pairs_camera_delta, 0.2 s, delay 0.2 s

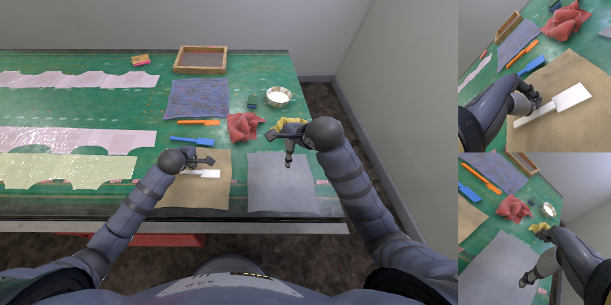R 181 -11 608, 0 58 82, 0 -82 58, 96, tips 15 -12 123, 21 106 124, 4 106 125, -13 107 122, -28 104 102. L -141 51 729, 0 57 82, 0 82 -57, 0, tips 15 -42 124, 23 -51 126, 6 -50 125, -10 -41 60, -21 -40 55. Base. Head 0 55. Camera 1504, 0 -57 -82

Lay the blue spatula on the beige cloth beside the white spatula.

R: thumb thumb_x=+0 thumb_y=+0 thumb_z=+0 ring ring_x=+0 ring_y=+0 ring_z=+0 | L: position x=-2 y=-16 z=-10 rotation rx=+0.0 ry=+0.8 rz=+1.1 grip=+7 thumb thumb_x=+0 thumb_y=+9 thumb_z=+0 index index_x=+1 index_y=-10 index_z=+0 middle middle_x=+0 middle_y=-11 middle_z=+0 ring ring_x=+0 ring_y=+0 ring_z=+2 little little_x=+0 little_y=+1 little_z=+2 | base forward=+0 left=+0 turn_left=+0.0
